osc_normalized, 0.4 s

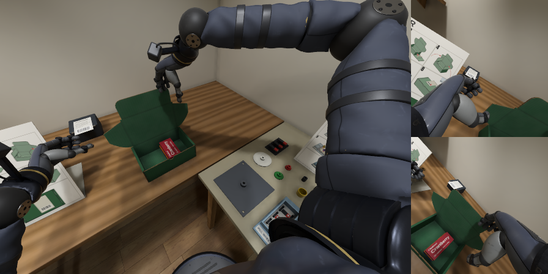R 583 -148 302, 7 1 -100, 92 38 7, 72, tips 15 3 125, 21 91 125, 4 91 125, -13 91 122, -27 92 108. L 577 155 214, 55 -75 -37, -81 -59 0, 47, tips 15 -16 124, 21 -78 125, 4 -78 125, -13 -79 122, -28 -81 109. Base. Head -28 45. Camera 122 -38 553, 62 -33 -71, -47 -88 0

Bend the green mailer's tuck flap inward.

[0.038, -0.001, 0.069, 0.017, 0.007, -0.115, -0.51, 0.000, 0.000, 0.000, 0.000, 0.000, 0.000, 0.000, 0.000, 0.000, 0.000, 0.000, 0.000, 0.000, 0.000, 0.000, 0.000, 0.000, 0.000, 0.000, 0.000, 0.000, 0.01, 0.000, 0.000, 0.000, 0.000, 0.000, 0.000, 0.000, 0.000, 0.000, 0.000, 0.000, 0.000, 0.000, 0.000, 0.000, 0.000, 0.000, 0.000, 0.000, 0.000]
